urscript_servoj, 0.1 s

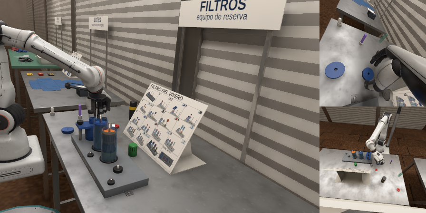R joints 26 -9 126 18 79 -127, 436 -35 53, 0 1 -100, 50 87 0, 74, tips 21 19 177, 34 114 178, 9 114 178, -14 57 93, -31 56 84. Torso joints 378. Base. Camera 83 -1154 507, 53 79 -29, 84 -53 9
servoj([0.4595, -0.1606, 2.1983, 0.3205, 1.3860, -2.2124])
rq_move(116)
set_thumb([0.021, 0.019, 0.177])
set_index([0.034, 0.114, 0.178])
set_middle([0.009, 0.114, 0.178])
set_ring([-0.014, 0.057, 0.093])
set_little([-0.031, 0.056, 0.084])
set_torso([0.378])
set_base([0.000, 0.000, 0.0000])

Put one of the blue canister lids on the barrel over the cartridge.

servoj([0.4606, -0.1456, 2.2083, 0.3351, 1.3632, -2.2227])
rq_move(115)
set_thumb([0.021, 0.018, 0.177])
set_index([0.034, 0.115, 0.178])
set_little([-0.030, 0.056, 0.084])
